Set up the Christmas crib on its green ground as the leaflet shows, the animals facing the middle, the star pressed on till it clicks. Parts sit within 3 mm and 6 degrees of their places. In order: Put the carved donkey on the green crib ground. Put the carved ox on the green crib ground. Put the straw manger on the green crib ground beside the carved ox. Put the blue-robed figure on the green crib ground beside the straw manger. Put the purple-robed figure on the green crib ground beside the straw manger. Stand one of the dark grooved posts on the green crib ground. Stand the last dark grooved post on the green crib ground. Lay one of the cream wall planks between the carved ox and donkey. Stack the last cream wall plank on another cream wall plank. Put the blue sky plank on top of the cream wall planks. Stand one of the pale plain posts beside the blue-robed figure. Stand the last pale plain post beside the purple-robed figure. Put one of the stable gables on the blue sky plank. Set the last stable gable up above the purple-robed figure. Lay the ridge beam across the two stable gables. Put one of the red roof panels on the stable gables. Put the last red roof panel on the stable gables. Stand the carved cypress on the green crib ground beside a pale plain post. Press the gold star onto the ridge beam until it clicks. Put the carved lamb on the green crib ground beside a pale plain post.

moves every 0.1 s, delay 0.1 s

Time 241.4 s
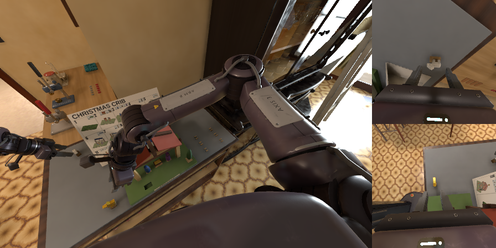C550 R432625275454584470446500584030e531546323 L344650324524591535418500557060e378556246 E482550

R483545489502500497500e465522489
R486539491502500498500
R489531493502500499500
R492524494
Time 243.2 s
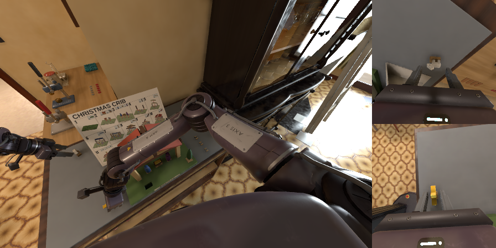C550 R418656266458586472445500584030e511564312 L344651325524591535418500557060e378556247 E482550

hold
hold
R501499500501500500470
hold
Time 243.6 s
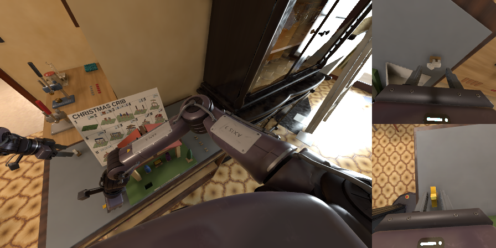C550 R418658266458587473445500584030e510565311 L344651325524591535418500557060e378556247 E482550

hold
hold
hold
hold
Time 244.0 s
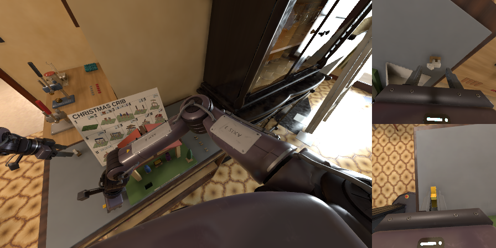C550 R418658266458587473445500584012e510565311 L344651325524591535418500557060e378556247 E482550

hold
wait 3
R501490500e499491501
R503480500
R508468502
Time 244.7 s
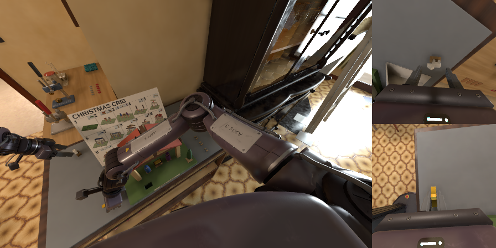C550 R418653266458587473445499584012e510561312 L344650325524591535418500557060e378556247 E482550

R516460504
R522454505
R526451507499500500500e525470514 Le503502505
R526452510
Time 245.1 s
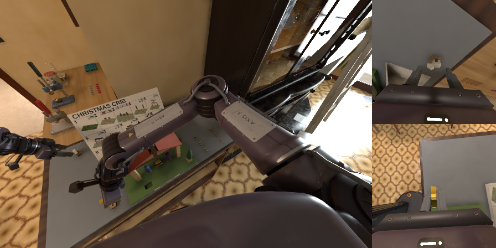C550 R426634269457586473446499584012e520550319 L344651324524591534418500557060e378556246 E482550

R525455512
R525460519
R526464526
R525469532
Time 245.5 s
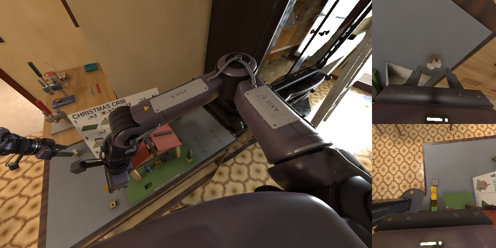C550 R437615278457586473446499584012e535540324 L344651325524591535418500557060e378556247 E482550

R524474538e534483503
R524477543
R524478545
R523479544
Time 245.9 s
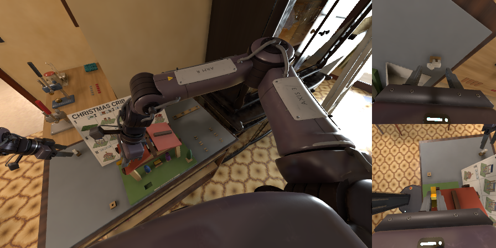C550 R447605297458586473446500584012e551533324 L344650324524591535418500557060e378556246 E482550

R521480542
R519483537
R517487531
R514493525e506493497
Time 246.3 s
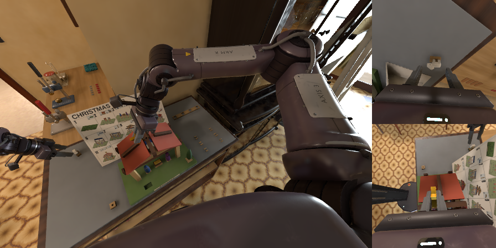C551 R455597314458586473445500584012e560530323 L344650324524591535418500557060e378556246 E482550

R510498519
R506503510
R503507503
hold
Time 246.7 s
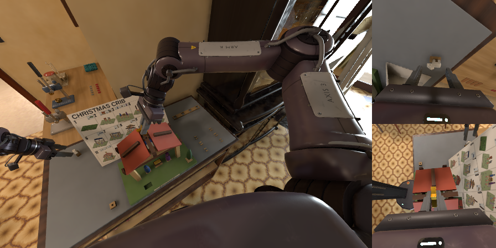C551 R457598319458586473445500584012e561530323 L344650324524591535418500557060e377556246 E482550

R502501499
hold
hold
hold
R501501499501499500500
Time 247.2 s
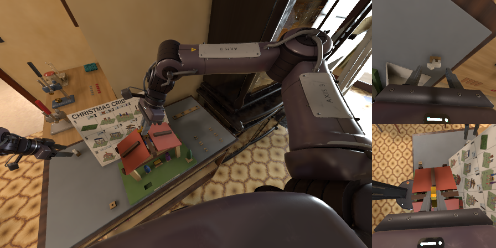C550 R457599319458586473446500584012e561530323 L344650324524591535418500557060e377556246 E482550

R501502499
R500503498
R500503498
R501504498
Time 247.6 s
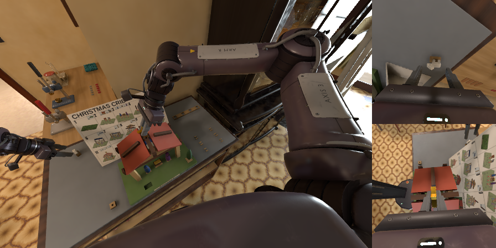C551 R457600319458587473445499583012e561530323 L344650324524591535418500557060e378556246 E482550

R502504499
R502504499
R501504499
R501504499
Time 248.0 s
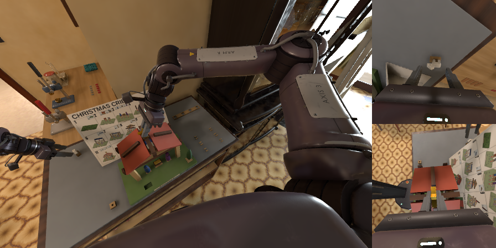C550 R457602319458587473445499583012e561531323 L344650324524591535418500557060e378556246 E482550

R501504499
R502504499
R502504499
R502503499
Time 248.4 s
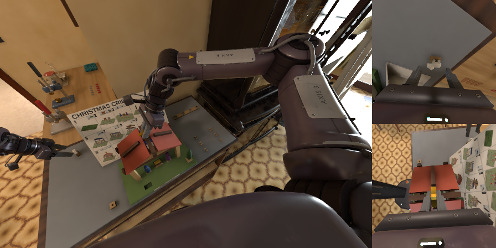C550 R457604319458587473445499583012e561532324 L344650324524591535418500557060e378556246 E482550

hold
hold
L504505502
L506512504
L507516505
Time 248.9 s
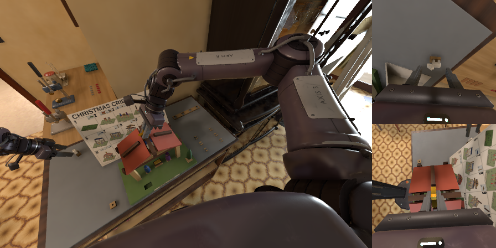C550 R457604319458587473445499583012e561533324 L345652325524591534418500557060e379558248 E482550

L506516506501500500500
L506512504
L504507502
L503502500
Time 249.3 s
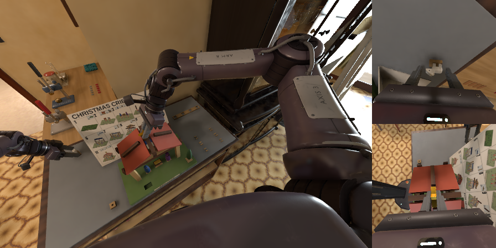C550 R457604319458587473445499583012e560533324 L346659328524590535418500557060e381563251 E482550

hold
hold
R501502499501500500514 L502498499500500500460
R501502499501500500508 L502499499500500500460
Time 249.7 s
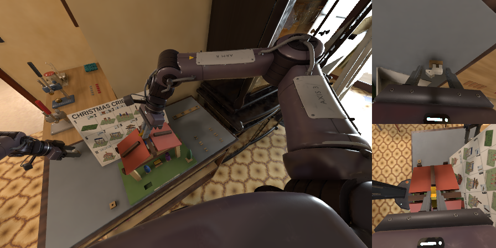C550 R456604319458587473445499583012e560532324 L346659328524590535418500557060e381563251 E482550

L502499499500500500460
hold
L502498498500500500460
R502499499500500500500 L502498498500500500490
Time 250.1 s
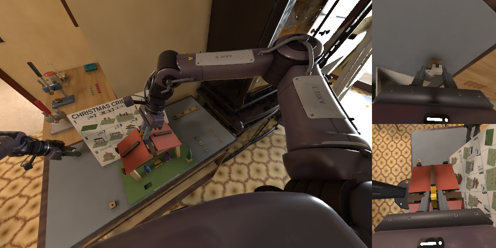C551 R456605319458587473445499583020e560533324 L347660328525590535418500557041e381563251 E482550

L502498498500500500490
L502498498500500500490
hold
L502499499
hold
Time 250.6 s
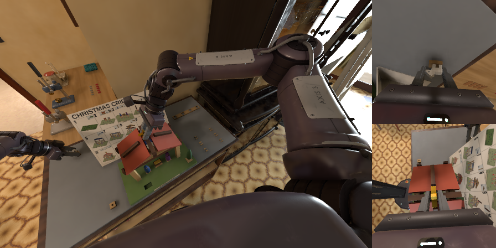C551 R457605319458587473445499583020e560533324 L346659328525590535418500557041e381563252 E482550

hold
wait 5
L503498498
hold
hold
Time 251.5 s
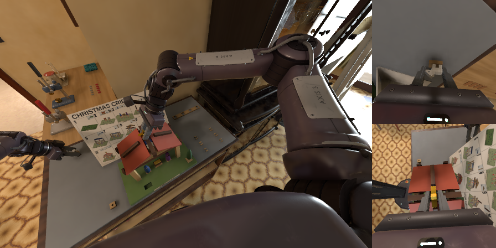C551 R457605319458587473445499583020e560533324 L347659328525590535418500557041e381563251 E482550

L502498498
hold
R502498499 L502497498
R505492501 L502489498
R508486503 L503481498500501501500
R513481505501500499500 L508479496501507504500
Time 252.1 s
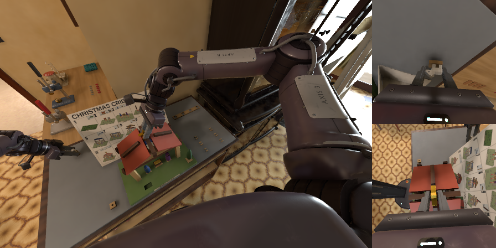C551 R458602320458587473445499583020e562531323 L347656328524591535418500558041e380560249 E482550

R518480508502500497500 L513481492502513508500
R527484512504501493500 L518483490503520511500
R537489517506502488500e503476491 L521485488504525513500
R544491520509503484500 L523486488504527514500
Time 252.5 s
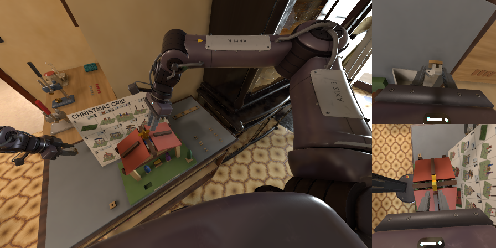C551 R469595326467592479446500584020e565524320 L353648324519592533439485578041e375551239 E482550

R547492522511504481500 L523487488503528515500e494489484
R544493520510504482500e490469486 L523487488502528515500e496494485
R538493517509503485500e490467483 L523486488502528514500e497495486
R531494514507502488500e491474484 L524485488501529514500
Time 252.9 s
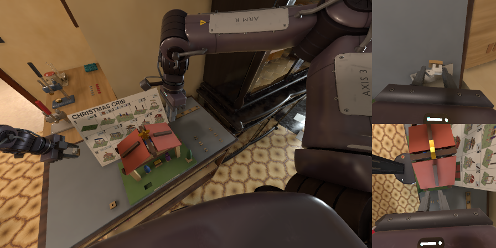C550 R487592335491599495451500587020e564511313 L363643319511595530483472594041e372547230 E482550

R525495511505501492500e494484490 L524486487500529514500
R518497507503501495500 L523486488500529514500
R512498505 L523486489499529513500
R507499502501500499500 L523487488498529513500e499499495
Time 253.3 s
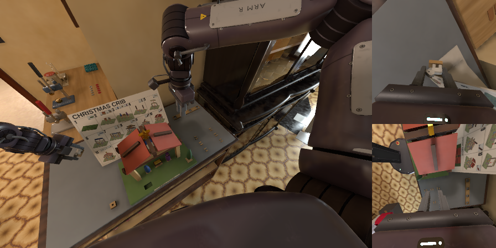C550 R495591339499600500452500588020e564506311 L373637314503596526532474591041e372543226 E482550

R503499500 L523486488498529513500
L523486487497529512500
L523485488497529512500
L523486488496529512500
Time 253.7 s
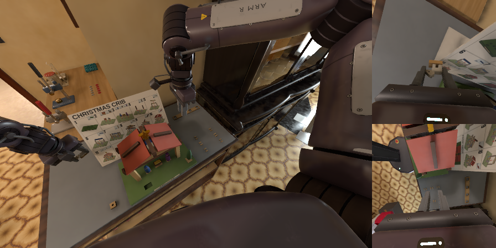C550 R495591339500600501452499588020e564506311 L383631309495597523572488568041e372543224 E482550

L523486488496529512500
L524486488495529511500e503487508
L524487488494529511500
L524487488493529511500
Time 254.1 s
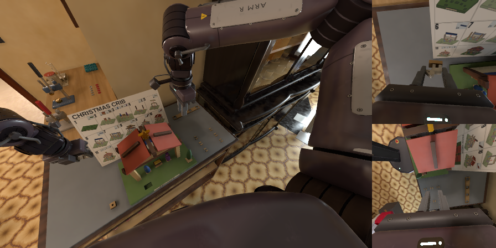C550 R495591339500600500452500588020e564506310 L393625304487597519596507529041e373537226 E482550

L525487487493529510500e507484517
L526488487492529510500e509481520
L527489487491529509500
L529490488490529509500
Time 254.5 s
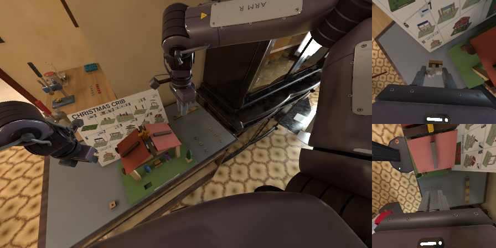C550 R495591339500600501452500588020e564506310 L402621300481597515597521488041e375532231 E482550

L530490488489529508500e517477529
L530490488488529507500e525465529
L529490487489528507500e529465527
L529490487488528507500e530470525
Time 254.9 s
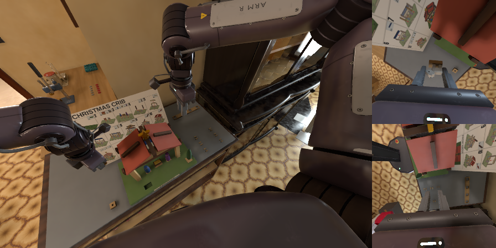C551 R495591339500600500452500588020e564506310 L417616294474596509575526439041e385517245 E482550

L529491487487529506500e531475524
L530492487487529505500e535473521
L530493486488529505500e535476520
L530495486489529504500e531485518
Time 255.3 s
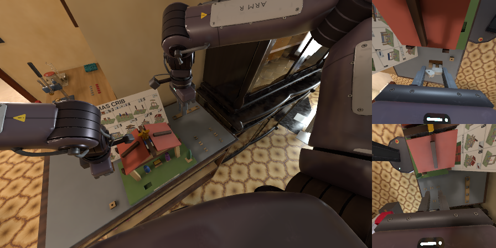C550 R495591339500600500452499588020e564506310 L429613289467594503537516409041e400505255 E482550

L532499485490529504500
L531503484491530504500
L531506485493531503500
L529510487494529502500
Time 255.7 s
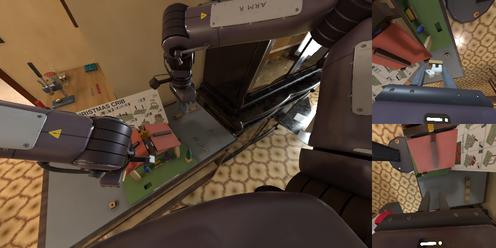C550 R495591339500600500452500588020e563506310 L443614283464593507490503401041e413502263 E482550

L525515490496527502500
L519521495498526502500
L515526499499524501500
L511533504500524500500
